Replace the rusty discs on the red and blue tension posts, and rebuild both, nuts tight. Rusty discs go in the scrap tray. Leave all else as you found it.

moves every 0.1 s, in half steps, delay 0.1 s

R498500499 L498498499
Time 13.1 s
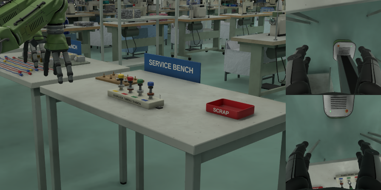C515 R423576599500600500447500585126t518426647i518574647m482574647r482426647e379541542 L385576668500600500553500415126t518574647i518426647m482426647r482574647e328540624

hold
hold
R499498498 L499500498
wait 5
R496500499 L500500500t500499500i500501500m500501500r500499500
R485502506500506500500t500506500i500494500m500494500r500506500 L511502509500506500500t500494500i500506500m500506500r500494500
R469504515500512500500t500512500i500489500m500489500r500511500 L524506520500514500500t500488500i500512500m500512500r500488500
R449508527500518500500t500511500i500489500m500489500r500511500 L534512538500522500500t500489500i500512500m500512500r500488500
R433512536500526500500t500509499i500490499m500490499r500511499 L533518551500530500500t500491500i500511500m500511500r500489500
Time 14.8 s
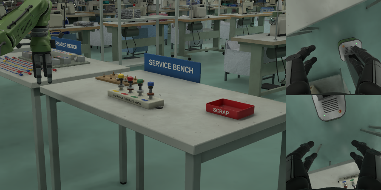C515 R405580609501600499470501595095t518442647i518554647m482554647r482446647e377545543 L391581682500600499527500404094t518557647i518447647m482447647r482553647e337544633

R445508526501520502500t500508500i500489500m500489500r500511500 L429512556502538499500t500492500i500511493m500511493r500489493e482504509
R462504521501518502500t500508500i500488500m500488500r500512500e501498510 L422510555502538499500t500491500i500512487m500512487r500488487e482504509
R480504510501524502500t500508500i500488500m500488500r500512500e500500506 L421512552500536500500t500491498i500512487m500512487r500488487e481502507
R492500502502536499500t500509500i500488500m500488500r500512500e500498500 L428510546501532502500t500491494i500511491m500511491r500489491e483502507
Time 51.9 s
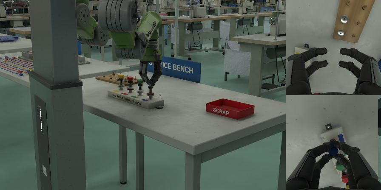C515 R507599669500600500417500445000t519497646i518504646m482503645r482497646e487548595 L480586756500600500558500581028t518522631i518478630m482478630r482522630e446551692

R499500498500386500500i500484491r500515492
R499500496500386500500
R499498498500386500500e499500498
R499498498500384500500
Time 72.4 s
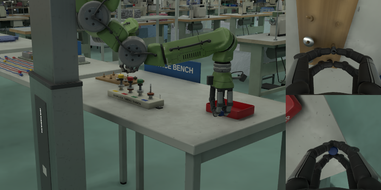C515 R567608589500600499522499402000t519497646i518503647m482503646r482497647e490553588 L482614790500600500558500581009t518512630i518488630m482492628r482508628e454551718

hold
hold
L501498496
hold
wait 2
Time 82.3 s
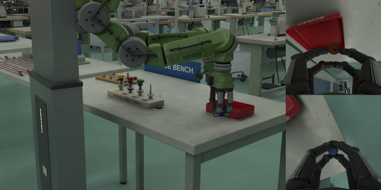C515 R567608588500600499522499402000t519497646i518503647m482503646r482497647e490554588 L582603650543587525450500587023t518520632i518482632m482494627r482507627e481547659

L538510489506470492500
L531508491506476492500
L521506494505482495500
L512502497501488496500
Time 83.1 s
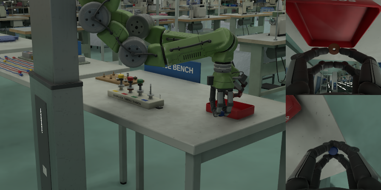C515 R567608588500600500522500402000t519497646i518503647m482503646r482497647e490554588 L592606648540583539430500571023t518520632i518482632m482493628r482508628e496538650

hold
hold
L496498501
L495496504
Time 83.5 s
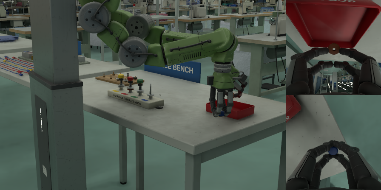C515 R567608588500600500522500402000t519497646i518503647m482503646r482497647e490554588 L592606648540583539430500571023t518520632i518481632m482492628r482509628e496538651

hold
hold
hold
Re502490499 L496514499500502500500e503490497
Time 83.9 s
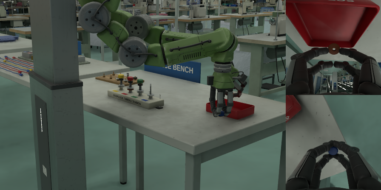C515 R567608588500600500522500402000t519497646i518503647m482503646r482497647e490554588 L592606648540583539430500571023t518520632i518481632m482492628r482509628e496538651

L496532499500504500500
L496544499
L496550499499502498500t500495498i500507497
L498540499t500498499i500503499
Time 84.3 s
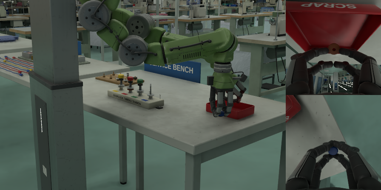C515 R567608588500600500522500402000t519497646i518503647m482503646r482497647e490552588 L591614648541583539431500573023t518520632i518481632m482492628r482509628e497538650

L496530501t500501500i500499500
L498512501t500502500i500498500m500498500r500502500
Lt500503500i500497500m500497500r500503500
Lt500504499i500495499m500489501r500510501
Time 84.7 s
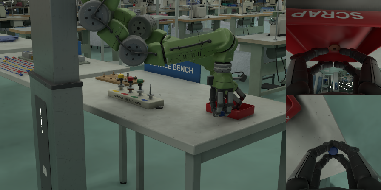C515 R567608588500600500522500402000t519497646i518503647m482503646r482497647e490552588 L592618648541583538432500573026t518522632i518480632m482491628r482510628e498539650

Lt500502499m500488502r500511502
L496498501t500500499i500498499m500490502r500510502
Li500500499m500494501
L496494501t500499500m500497501
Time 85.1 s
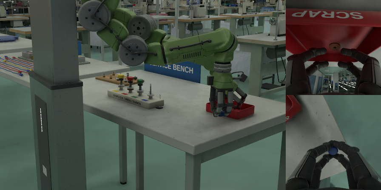C515 R567608588500600500522500402000t519497646i518503647m482503646r482497647e490552588 L591618648541583538432500573031t518524631i518477631m482479630r482521630e498539650

L498478501t500499500
L495460504t500501500i500499500m500497501r500503501
L484446517499506502500t500502500i500498500m500497500
L469446536497510505500m500497500r500503500
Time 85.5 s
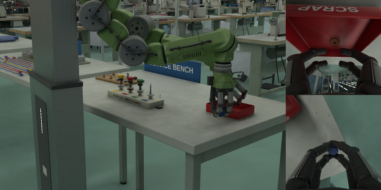C515 R567608588500600500522500402000t519497646i518503647m482503646r482497647e490552588 L590611649542583537433500574031t518524631i518476631m482477631r482524631e494540652

L450462560495518505500
L435482577494522508500
L427496585494526510500
L427500585494526510500
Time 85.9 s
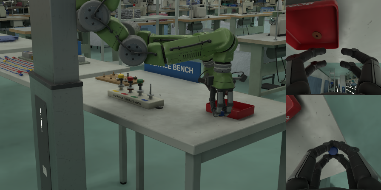C515 R567608588500600500522500402000t519497646i518503647m482503646r482497647e490552588 L579606663542587527445500583034t518525631i518475631m482475630r482525630e477547664

L428502583494526510500
L429502585496526509500
L429502585497526511500
L428502583497526511500e444514529
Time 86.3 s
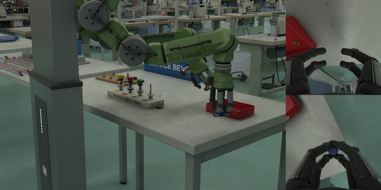C515 R567608588500600500522500402000t519497646i518503647m482503646r482497647e490552588 L566607678541590518460500592034t518525631i518475631m482475630r482525630e465551671

L428500583497526511500e450510522
L426502583497526511500e457506518
L428500583498526513500e465500516
L427504581499526513500
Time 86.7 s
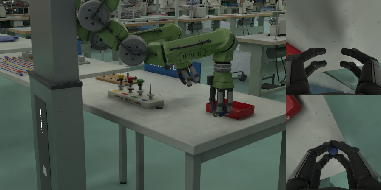C515 R567608588500600500522500402000t519497646i518503647m482503646r482497647e490552588 L549607697535594506481500598034t518525631i518475631m482475630r482525630e452553677

L427502581499526513500
L427502581499526513500
L428500583501526512500
L426502583501526512500
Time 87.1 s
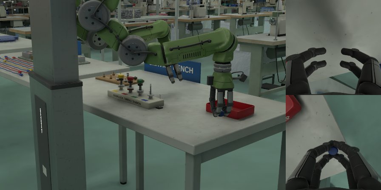C515 R567608588500600500522500402000t519497646i518503647m482503646r482497647e490552588 L534608714528596500500500600034t518525631i518475631m482475630r482525630e448552680

L425500580501526512500
L425500580502526514500
L422502578504526513500
L422502576504526513500
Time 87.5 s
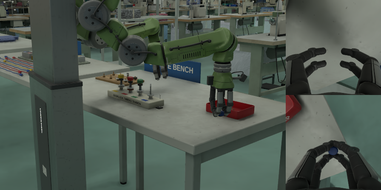C515 R567608588500600500522500402000t519497646i518503647m482503646r482497647e490552588 L518608731519598496519500598034t518525631i518475631m482475630r482525630e448552684

L419500575503526512500
L419500575505526511500
L417502574506526513500
L417502574506524513500
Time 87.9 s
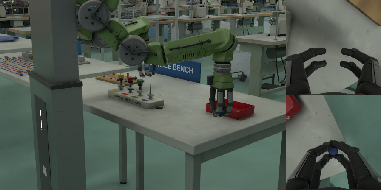C515 R567608588500600500522500402000t519497646i518503647m482503646r482497647e490552588 L502609747511599496537500593034t518525631i518475631m482475630r482525630e448551689

L418500571506524513500
L422500568507524510500
L430500561507522509500
L441502550507518509500
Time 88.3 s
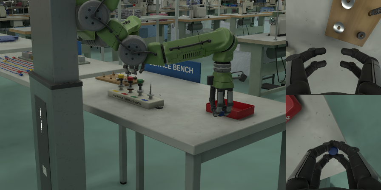C515 R567608589500600500522499402000t519497646i518503647m482503646r482497647e490552588 L487609760504600498551500586034t518525631i518475631m482475630r482525630e448552694

L462506534506512507500
L476510519504508505500
L490506507
L496502501
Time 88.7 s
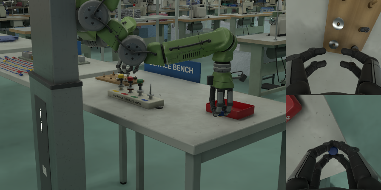C515 R567608589500600499522499402000t519497646i518503647m482503646r482497647e490552588 L479611767500600500558500581034t518525631i518475631m482475630r482525630e447553697

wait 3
L499498498
L501498498
hold
hold
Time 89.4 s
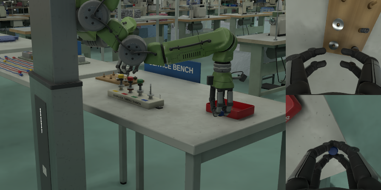C515 R567608589500600499522499402000t519497646i518503647m482503646r482497647e490552588 L480611767500600500558500581034t518525631i518475631m482475630r482525630e447553697

hold
L497520497
L497540497
L497544497
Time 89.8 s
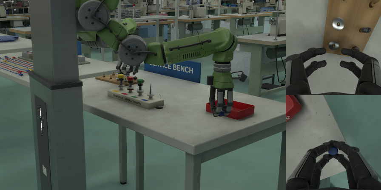C515 R567608589500600499522499402000t519497646i518503647m482503646r482497647e490552588 L480615767500600500558500581034t518525631i518475631m482475630r482525630e447554697

L499534498t500496500i500503500m500503500r500497500
L499522498t500493500i500508500m500508500r500492500
L499510498t500494500i500510500m500511500r500489500
Li500505500m500505500r500495500
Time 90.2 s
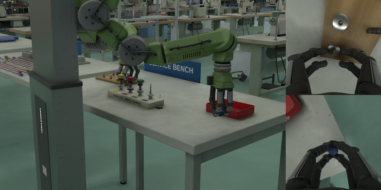C515 R567608589500600499522499402000t519497646i518503647m482503646r482497647e490552588 L480620767500600500558500581024t518520631i518480631m482481631r482519631e447556697

Lt500503500i500499500m500505500r500495500
Lt500500498i500505497m500503498r500498498
Lt500498498i500506497m500504498r500496498
Lt500495498i500508498m500504498r500496498
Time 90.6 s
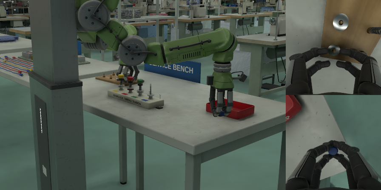C515 R567608588500600499522499402000t519497646i518503647m482503646r482497647e490552588 L480620767500600500558500581024t518521630i518481630m482486630r482515630e447556697

hold
L498498499
L498496499
L498492499m500501500r500499500
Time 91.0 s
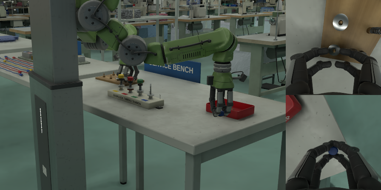C515 R567608588500600499522499402000t519497646i518503647m482503646r482497647e490552588 L480620767500600500558500581023t518521630i518482631m482489628r482512628e447556697

L499474498
L503454495t500494498i500508496m500503499r500497499
L517444481499504498500t500493498i500510496m500504499r500496499
L537446460499508498500
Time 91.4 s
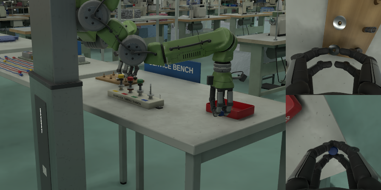C515 R567608589500600499522499402000t519497646i518503647m482503646r482497647e490552588 L481612765500600500559500581022t518520631i518482631m482491628r482509628e447554696

L556458440500512500500t500492497i500512495m500504499r500496499
L569470428500514500500
L575476420498516501500t500491495i500514493m500503498r500497498
L577478420498516501500
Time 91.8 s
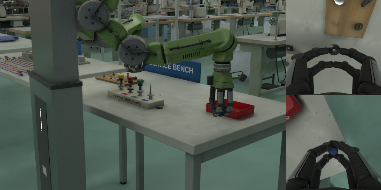C515 R567608588500600499522499402000t519497646i518503647m482503646r482497647e490552588 L494605751500600501566500575022t518520632i518482632m482493627r482507627e448551690

L577480420498518501500t500489494i500515492m500504497r500496497
L575480420499518498500
L565478415499516498500
L557476407498516499500
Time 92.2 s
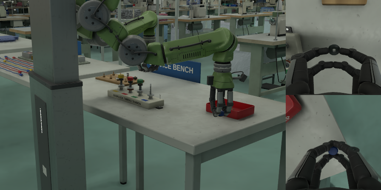C515 R567608589500600499522499402000t519497646i518503647m482503646r482497647e490552588 L508602737500600501574499567022t518520632i518482632m482494627r482506627e450550687

L540478399498518501500
L524478393498518501500
L504478391498518499500
L491480388498516499500
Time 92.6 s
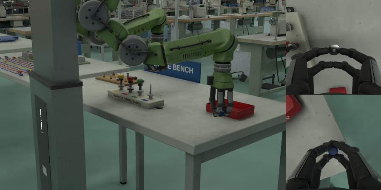C515 R567608588500600499522499402000t519497646i518503647m482503646r482497647e490552588 L516596713500600501583500556022t518520632i518482632m482494627r482506627e447547679

L485482388498516499500e457494473
Re500498500 L483482388498516501500e461504480
L481488389498516501500e465502485
L481494389498518501500e468498490
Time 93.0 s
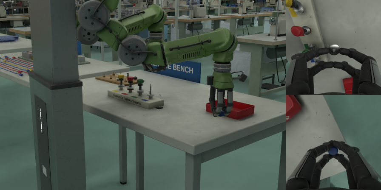C515 R567608588500600499522499402000t519497646i518503647m482503646r482497647e490552588 L512593689501600501589499546022t518520632i518482632m482494627r482506627e438547674

Re500496500 L481498391498518501500e474506497
L483502395498516501500e484508501
Re500496500 L484516413496512501500e488510501
L488526437496508501500
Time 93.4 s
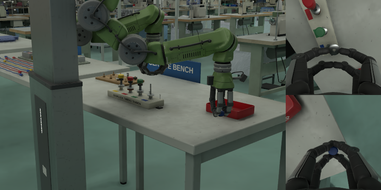C515 R567608588500600499522499402000t519497646i518503647m482503646r482497647e490551588 L509593668501600501593499536022t518520632i518482632m482494627r482506627e434548674

L493532467498504501500
L499528488
L499518498
L498506501
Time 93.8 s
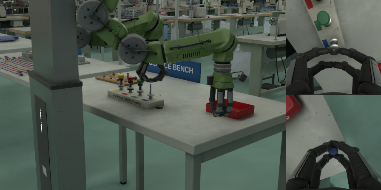C515 R567608588500600500522499402000t519497646i518503647m482503646r482497647e490551588 L508599664500600500594500534022t518520632i518482632m482494627r482506627e433550674

hold
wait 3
L496500501
hold
hold
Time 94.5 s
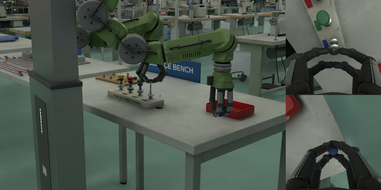C515 R567608588500600500522500402000t519497646i518503647m482503646r482497647e490551588 L508599664500600500594500534022t518520632i518482632m482494627r482506627e433550674

hold
L498502501
L498504501
L498506501
L498508501
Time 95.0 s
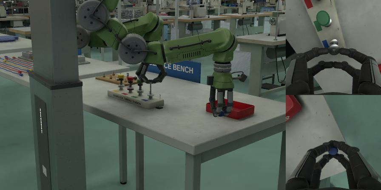C515 R567608588500600500522499402000t519497646i518503647m482503646r482497647e490551588 L508600664500600500594500534022t518520632i518482632m482494627r482506627e433550674

L498510501
L498512501
L498520501
L498530501
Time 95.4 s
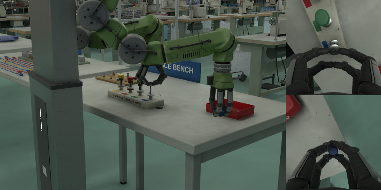C515 R567608588500600500522499402000t519497646i518503647m482503646r482497647e490551588 L508602664500600500594500534022t518520632i518482632m482494627r482506627e433551674

L498538499
L498538499t500492495i500512494m500503498r500496498
L498530501t500497498i500504498m500501499r500499499
L498522501t500501500i500499500m500499500r500501500
